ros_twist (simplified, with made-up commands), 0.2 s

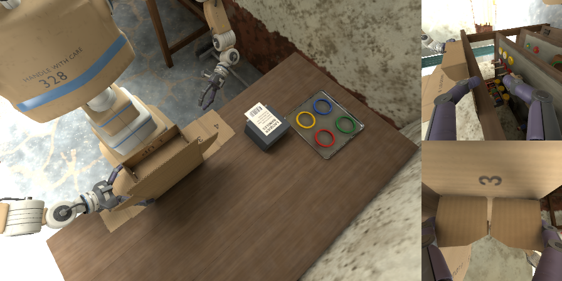R 445 -94 861, 7 79 -61, -100 9 0, 126, tips 0 -87 137, 0 79 142. L 354 293 787, 23 -92 -31, 3 32 -95, 36, tips 0 26 146, 0 -26 146. Base. Camera 734 3 1585, -28 23 -93, 70 71 -3

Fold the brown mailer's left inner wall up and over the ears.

right_twist: {linear: {x: 0.000, y: 0.000, z: 0.000}, angular: {x: 0.00, y: 0.00, z: 0.00}}
right_gripper: {position: 0.126}
right_thumb: {thumb_x: 0.000, thumb_y: 0.000, thumb_z: 0.000}
right_index: {index_x: 0.000, index_y: 0.000, index_z: 0.000}
left_twist: {linear: {x: 0.043, y: -0.005, z: -0.047}, angular: {x: -0.13, y: 0.02, z: 0.00}}
left_gripper: {position: 0.036}
left_thumb: {thumb_x: 0.000, thumb_y: 0.000, thumb_z: 0.000}
left_index: {index_x: 0.000, index_y: 0.000, index_z: 0.000}
cmd_vel: {linear: {x: 0.000, y: 0.000}, angular: {z: 0.00}}
